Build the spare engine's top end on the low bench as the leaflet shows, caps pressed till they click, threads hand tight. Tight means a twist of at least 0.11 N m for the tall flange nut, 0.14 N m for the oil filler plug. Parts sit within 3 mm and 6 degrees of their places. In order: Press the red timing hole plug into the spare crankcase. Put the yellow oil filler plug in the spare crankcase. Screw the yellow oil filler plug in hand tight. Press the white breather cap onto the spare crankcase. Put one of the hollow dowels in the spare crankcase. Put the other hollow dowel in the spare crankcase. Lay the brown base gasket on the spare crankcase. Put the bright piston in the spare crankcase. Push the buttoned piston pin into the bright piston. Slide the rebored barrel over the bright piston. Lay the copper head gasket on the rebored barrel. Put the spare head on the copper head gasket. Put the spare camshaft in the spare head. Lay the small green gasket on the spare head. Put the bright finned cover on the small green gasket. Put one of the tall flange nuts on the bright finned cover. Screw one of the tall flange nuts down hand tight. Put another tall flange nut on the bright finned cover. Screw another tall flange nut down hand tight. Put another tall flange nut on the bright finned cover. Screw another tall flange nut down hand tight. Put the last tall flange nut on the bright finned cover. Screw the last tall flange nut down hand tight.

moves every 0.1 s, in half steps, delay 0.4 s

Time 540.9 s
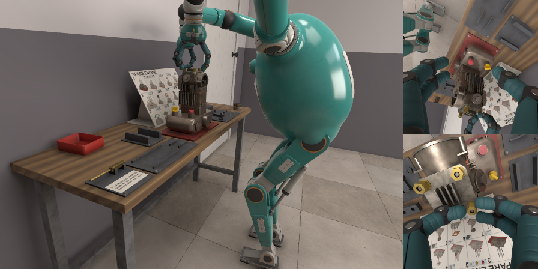C520 R482526541501600501434501425011t500485629i512513630m488514631e530466597 L492519482500597525400500500063t500541645i512461647m488461647e534459405

R500500500500502500500t500505500i500495500m500495500
R500500500500504500500
R500500500500508500500i500495500m500499500
R500500500500510500500t500499500i500495500m500500499
R500500500500510500500i500495500
R498500499500514500500t500503497i500498498m500495497
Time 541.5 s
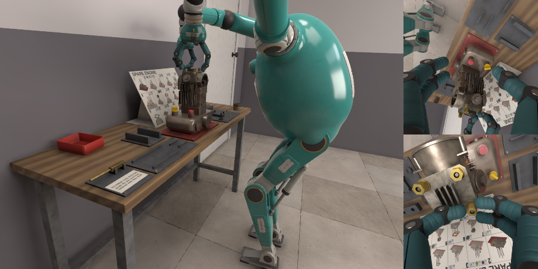C520 R482526541501600501433501425010t500486630i512513631m488513631e530466597 L492519482500597525400500500063t500541645i512461647m488461647e534459405

R498500499500526500500t500511493i500494495m500489494
R498500499500538500500t500517488i500490492m500484491
R498500499500544500500t500514491i500493496m500486493
R497500497500546500500t500511493i500498500m500487494e502490494
